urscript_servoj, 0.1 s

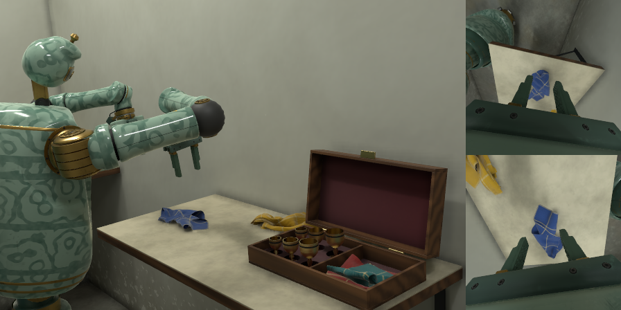R joints 110 24 -90 104 127 -108 23, 483 -59 193, 12 3 -99, -99 -3 -12, 59. L joints 113 63 -92 112 137 -101 -7, 469 254 208, 5 -24 -97, 100 3 4, 39. Torso joints 262. Base. Camera -373 -1504 586, 57 80 -21, 80 -59 -8
servoj([1.9168, 0.4255, -1.5636, 1.8234, 2.2163, -1.8873, 0.3971]) # right
rq_move(119) # right
servoj([1.9740, 1.0914, -1.6031, 1.9622, 2.3827, -1.7568, -0.1213]) # left
rq_move(164) # left
set_torso([0.262])
set_base([0.000, 0.000, 0.0000])

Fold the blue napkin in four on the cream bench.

servoj([1.9135, 0.4231, -1.5667, 1.8229, 2.2110, -1.8866, 0.4245]) # right
servoj([1.9749, 1.0912, -1.6030, 1.9620, 2.3834, -1.7574, -0.1211]) # left
set_base([0.000, 0.000, -0.0001])
